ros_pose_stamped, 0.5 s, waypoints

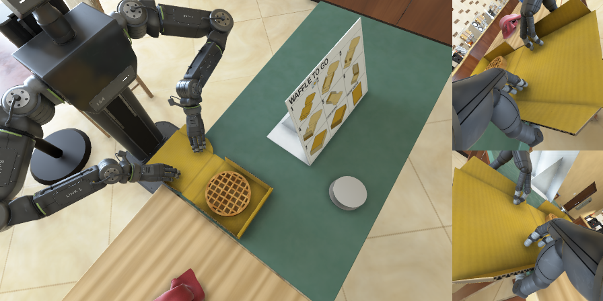R 395 -116 8, 15 13 -98, 65 73 20, 56, tips 12 9 91, 16 66 104, 3 89 105, -10 83 102, -20 66 88. L 394 61 10, 7 -6 -100, -64 76 -9, 67, tips 13 -10 91, 17 -88 105, 4 -90 105, -10 -90 102, -24 -88 86. Base. Camera 796 -167 826, -31 29 -91, 80 59 -8
right_pose: {position: {x: 0.3945, y: -0.1162, z: 0.0082}, orientation: {x: 0.356, y: 0.929, z: 0.088, w: 0.046}}
right_gripper: {position: 0.0558}
right_thumb: {thumb_x: 0.0118, thumb_y: 0.0091, thumb_z: 0.0911}
right_index: {index_x: 0.0159, index_y: 0.0655, index_z: 0.1039}
right_middle: {middle_x: 0.0034, middle_y: 0.0893, middle_z: 0.1051}
right_ring: {ring_x: -0.0103, ring_y: 0.0834, ring_z: 0.1016}
right_little: {little_x: -0.0202, little_y: 0.0659, little_z: 0.0881}
left_pose: {position: {x: 0.3940, y: 0.0610, z: 0.0100}, orientation: {x: -0.344, y: 0.938, z: -0.040, w: 0.021}}
left_gripper: {position: 0.0667}
left_thumb: {thumb_x: 0.0128, thumb_y: -0.0096, thumb_z: 0.0908}
left_index: {index_x: 0.0173, index_y: -0.0878, index_z: 0.1046}
left_middle: {middle_x: 0.0039, middle_y: -0.0899, middle_z: 0.1050}
left_ring: {ring_x: -0.0104, ring_y: -0.0898, ring_z: 0.1021}
left_little: {little_x: -0.0239, little_y: -0.0877, little_z: 0.0859}
base: {forward: 0.0000, left: 0.0000, turn_left: 0.000}

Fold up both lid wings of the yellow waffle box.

right_pose: {position: {x: 0.3959, y: -0.1151, z: -0.0002}, orientation: {x: 0.363, y: 0.928, z: 0.071, w: 0.038}}
right_gripper: {position: 0.0565}
right_thumb: {thumb_x: 0.0129, thumb_y: 0.0099, thumb_z: 0.0912}
right_index: {index_x: 0.0184, index_y: 0.0668, index_z: 0.1047}
right_middle: {middle_x: 0.0035, middle_y: 0.0892, middle_z: 0.1048}
right_ring: {ring_x: -0.0102, ring_y: 0.0828, ring_z: 0.1015}
right_little: {little_x: -0.0203, little_y: 0.0660, little_z: 0.0881}
left_pose: {position: {x: 0.3955, y: 0.0417, z: 0.0221}, orientation: {x: -0.372, y: 0.928, z: 0.009, w: -0.019}}
left_gripper: {position: 0.0663}
left_thumb: {thumb_x: 0.0130, thumb_y: -0.0102, thumb_z: 0.0910}
left_index: {index_x: 0.0178, index_y: -0.0893, index_z: 0.1043}
left_middle: {middle_x: 0.0026, middle_y: -0.0889, middle_z: 0.1054}
left_ring: {ring_x: -0.0104, ring_y: -0.0899, ring_z: 0.1020}
left_little: {little_x: -0.0232, little_y: -0.0881, little_z: 0.0855}
base: {forward: 0.0002, left: 0.0002, turn_left: 0.001}
